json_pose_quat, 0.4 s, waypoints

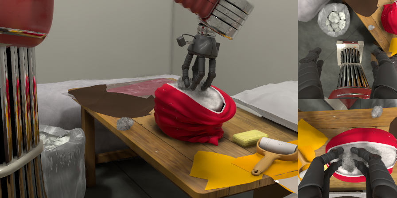R 505 -399 165, -12 13 -98, 72 70 0, 16, tips 18 -16 146, 18 16 146, -18 16 147, -18 -16 146. L 396 53 443, 0 0 -100, 0 -100 0, 126, tips 18 74 147, 18 -74 147, -18 -74 147, -18 74 147. Camera -817 -666 522, 91 29 -29, 30 -95 2
{"right": {"position": [0.505, -0.399, 0.165], "rotation": [0.082, -0.388, -0.917, -0.036], "gripper": 0.016, "thumb": [0.018, -0.016, 0.146], "index": [0.018, 0.016, 0.146], "middle": [-0.018, 0.016, 0.147], "ring": [-0.018, -0.016, 0.146]}, "left": {"position": [0.396, 0.053, 0.443], "rotation": [0.000, -1.000, 0.000, 0.001], "gripper": 0.126, "thumb": [0.018, 0.074, 0.147], "index": [0.018, -0.074, 0.147], "middle": [-0.018, -0.074, 0.147], "ring": [-0.018, 0.074, 0.147]}}

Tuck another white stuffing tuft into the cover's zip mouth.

{"right": {"position": [0.505, -0.399, 0.145], "rotation": [0.081, -0.388, -0.917, -0.036], "gripper": 0.039, "thumb": [0.018, -0.028, 0.146], "index": [0.018, 0.029, 0.146], "middle": [-0.018, 0.029, 0.147], "ring": [-0.018, -0.029, 0.146]}, "left": {"position": [0.397, 0.053, 0.443]}}
